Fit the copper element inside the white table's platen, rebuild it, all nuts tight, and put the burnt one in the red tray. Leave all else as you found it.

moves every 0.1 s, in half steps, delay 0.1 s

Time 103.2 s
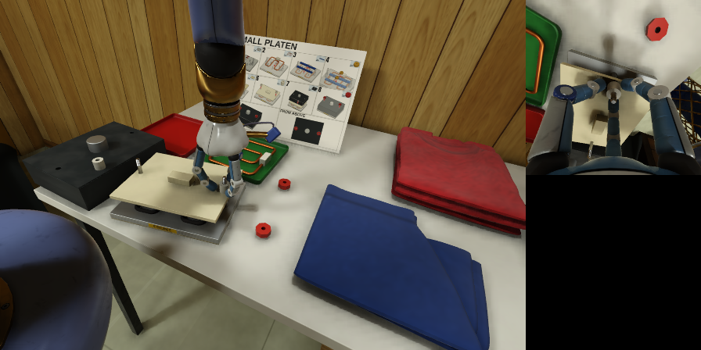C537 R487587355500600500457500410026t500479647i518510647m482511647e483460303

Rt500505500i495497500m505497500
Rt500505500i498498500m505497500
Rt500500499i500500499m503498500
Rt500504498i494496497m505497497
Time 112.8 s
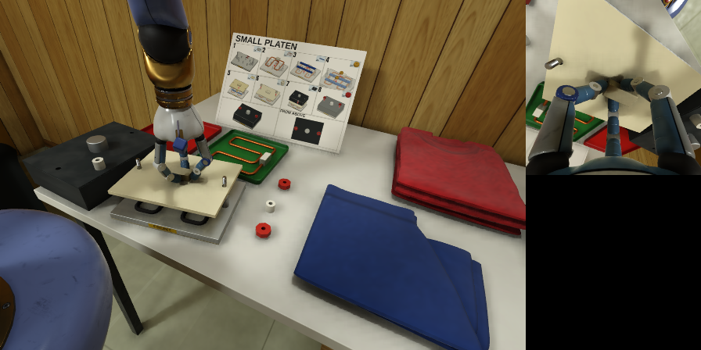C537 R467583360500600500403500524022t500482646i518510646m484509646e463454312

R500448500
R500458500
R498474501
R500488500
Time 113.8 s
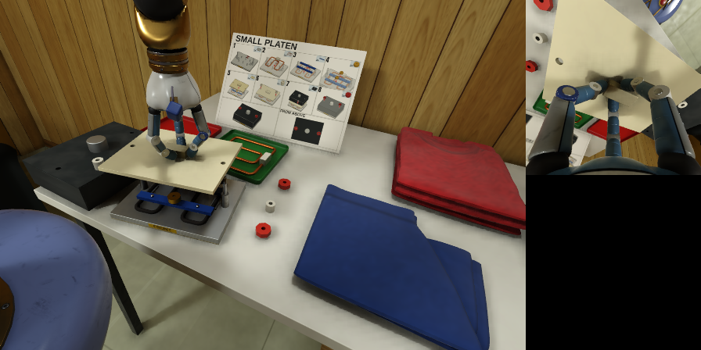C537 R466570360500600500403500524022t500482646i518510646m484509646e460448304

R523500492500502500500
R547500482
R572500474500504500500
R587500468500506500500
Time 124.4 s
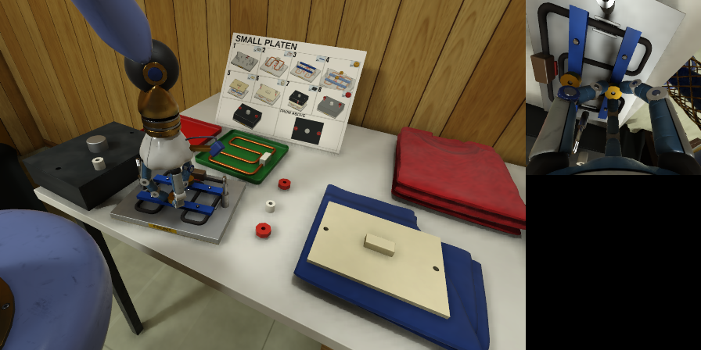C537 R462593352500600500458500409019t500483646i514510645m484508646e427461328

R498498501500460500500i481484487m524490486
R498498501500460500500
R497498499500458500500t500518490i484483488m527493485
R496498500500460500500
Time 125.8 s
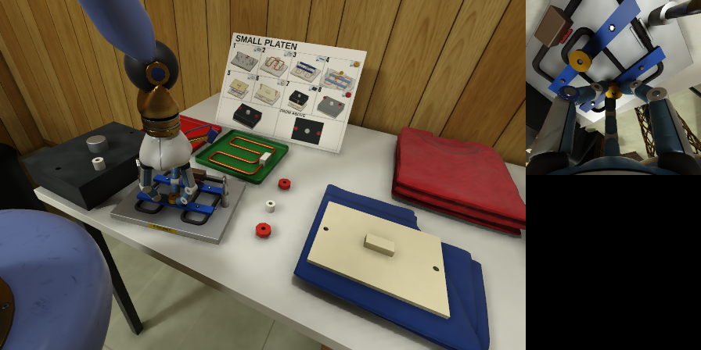C537 R462593352500600500510500401017t500484646i513512645m483503645e432459327

R502498499500484500500t499519489i483474483
Rt499519489m531502484
hold
Rt499519490i483473483m531503484
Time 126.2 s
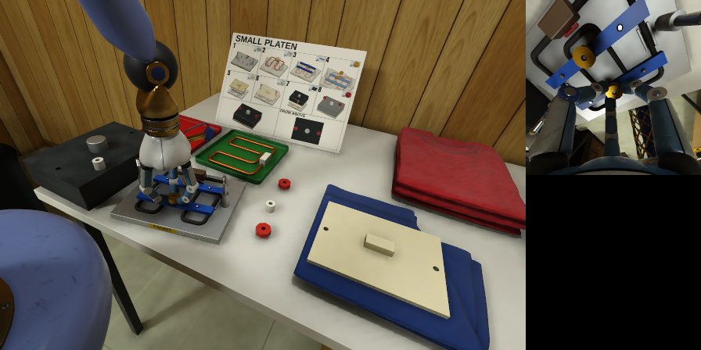C537 R462593352500600500519500402017t500484645i514511646m484504645e433459326

hold
hold
R504498500500476500500t499518490i481478484m528501485
R507498501502448499500t499517491i477486486m522496488
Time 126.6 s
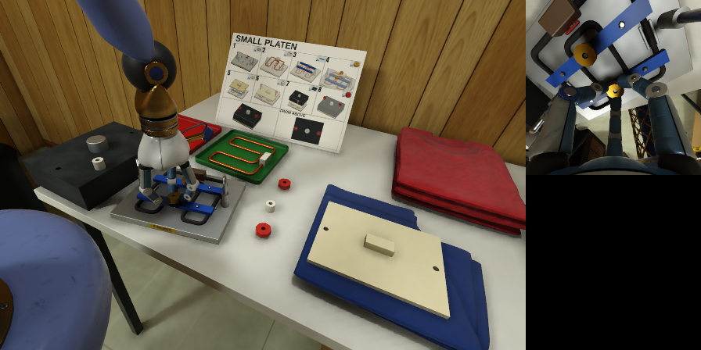C537 R461593352499600500521500402019t500485645i521499645m492514644e433459326

R508496498502418499500t499515492i478501491m512485491
R509496500501394497500t499514493i485509497m507479493
R507496501501382497500m507477493
R506496503500380500500m508476491
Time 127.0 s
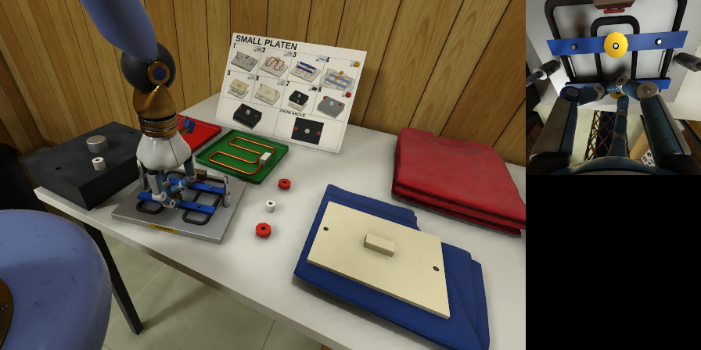C537 R461593352500600500576500435015t500488644i509489638m496520644e438457325

R505498504500380500500
R503498505502380499500m511475488
R501498506502380499500
R501500506500380500500t500513493i486507495m514475487
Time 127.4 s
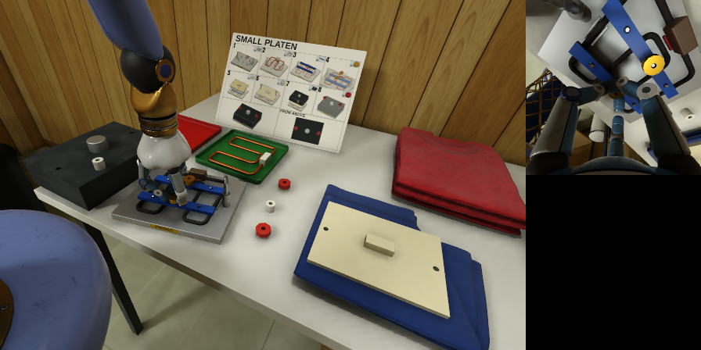C537 R462593351500600500598500518014t500487645i509490639m489517646e445456322

R501500506500378500500
R498500505500378500500
R498500505500380500500
R498500505500380500500t500514493i487506496m521481486
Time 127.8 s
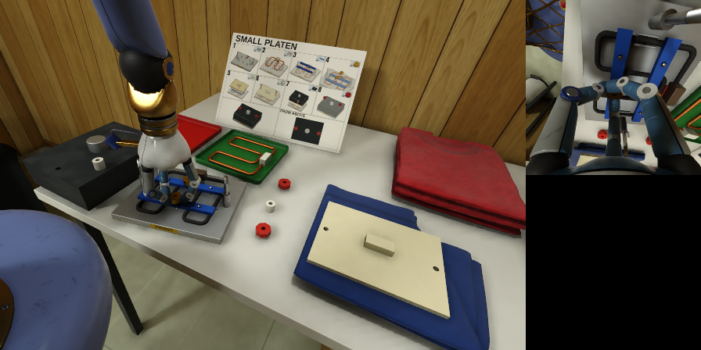C537 R462593351501600499547500588016t500486646i509491639m482511647e451455320

R499500503501380502500m523484486
R500500504501380502500
R498500505500380500500m525486486
R497500506500378500500
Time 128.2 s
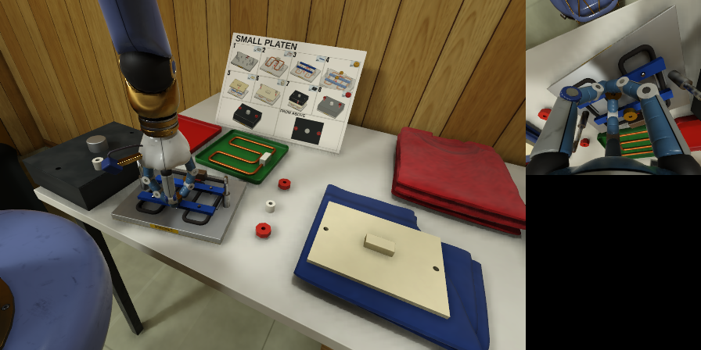C537 R462593351500600500462500593016t500485647i509491639m481510647e459456317

R497500506500378500500
R497500506500378500500
R494500505500380500500t499516492i486508496m524486486
R494500505500380500500
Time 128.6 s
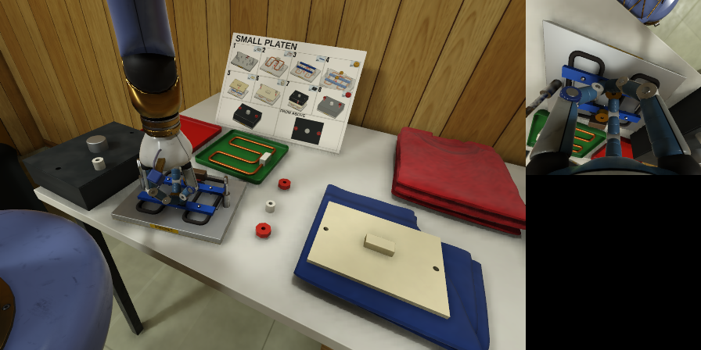C537 R463593351500600500402500518016t500485647i509490639m484511647e469458313

R493500504500378500500t499516491m523484485
R492500502500378500500
R492500502500380500500i485510496m520482486
R493500499498380501500
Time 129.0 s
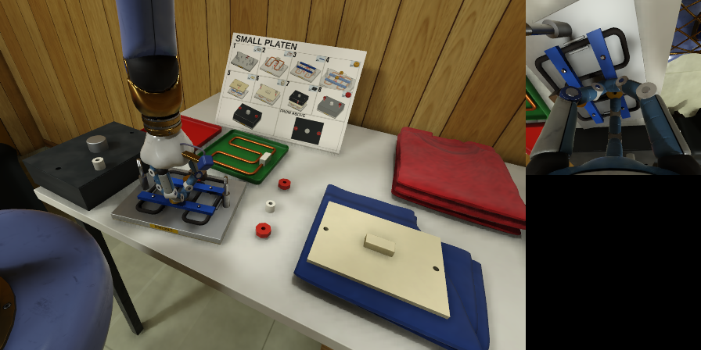C537 R463593352500600500418501443016t500485647i510489639m486513646e475460311

R493500499498378501500i484511495m518480486
R495500498500380500500e545526483
R495500498500380500500
R496500497498388501500
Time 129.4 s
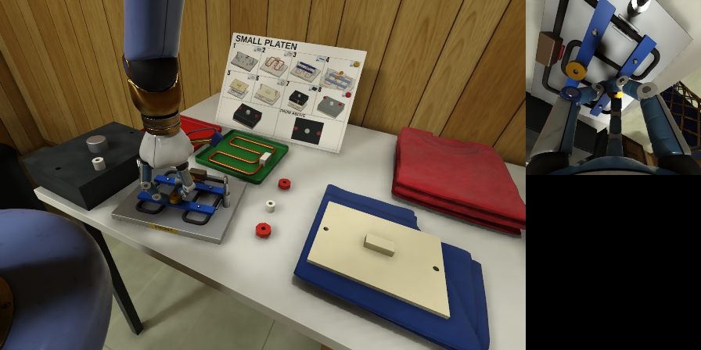C537 R462592352500600500492500400015t500486646i510490639m487513646e484465308

R496500497498428501500t500515492i483511495m517479486
hold
R499500498
R499500498500500500500i482512495m517478486
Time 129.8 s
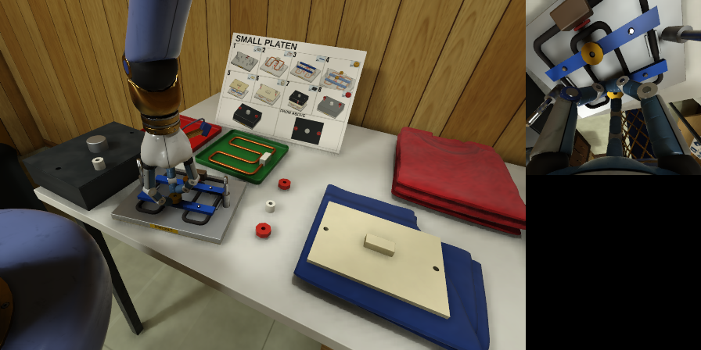C537 R462592352500600500534500406015t500486646i510491639m486513646e489468306

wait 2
R499488498t500510495i486515498m512479490
R499478498t500507497i489517500m509481492
R501470497t500505498i491516501m508484494
R500470496t500503499i497509502m511497496
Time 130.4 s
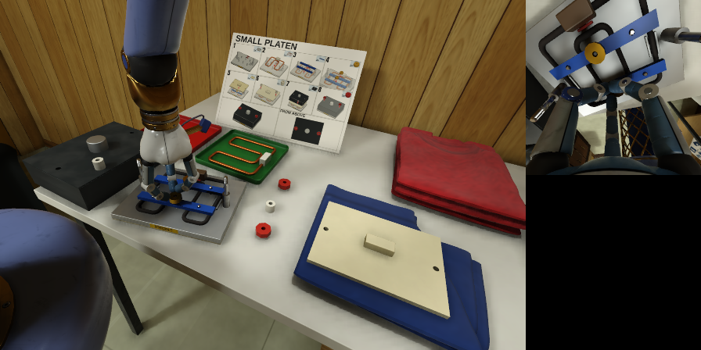C537 R461590352500600500534500406003t500490644i506501641m486501644e489467305

R500482500t500501500
Ri505498502m503505501
Rt500500502i503500504m500503503
Rm500502503
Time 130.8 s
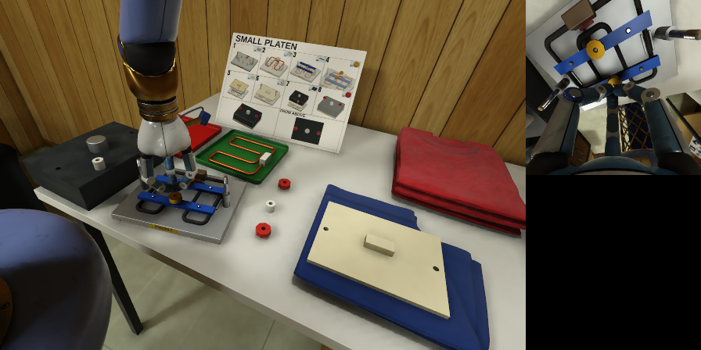C537 R462587352500600500534500406002t500491645i508505644m492504644e488465302

Rt500501502m501500502
Rt500503501i497498501m503499501
R500500500t500493500i505503500m495503500
Rt500487500i511506500m489506500
Rt500482500i515509500m485509500
Rt500487500i512507500m488507500
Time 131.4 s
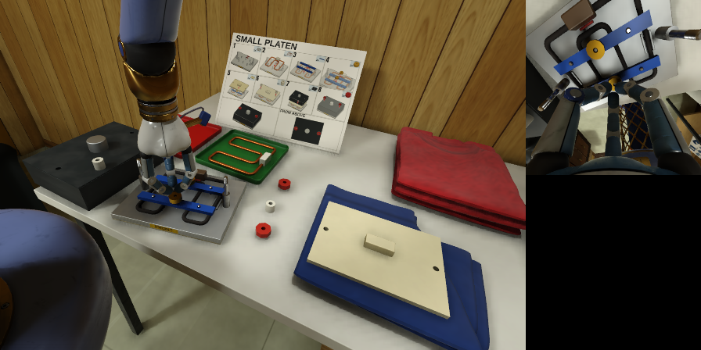C537 R462587352500600500534500406011t500486647i511507646m488507646e488465303

hold
hold
hold
Ri501500500
